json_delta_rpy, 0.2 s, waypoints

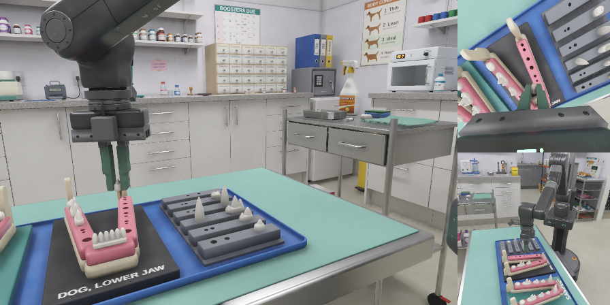R 695 -69 118, -1 0 -100, -97 -24 1, 11. Base. Camera 422 377 269, 18 -96 -21, -98 -18 -2

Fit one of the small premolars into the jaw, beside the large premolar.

{"arm": {"position": {"x": 21.8, "y": 46.7, "z": -9.9}, "rotation": {"roll": 0.5, "pitch": 0.1, "yaw": 22.5}, "grip": 0.00}, "base": {"forward": -0.1, "left": -0.2, "turn_left": 0.0}}
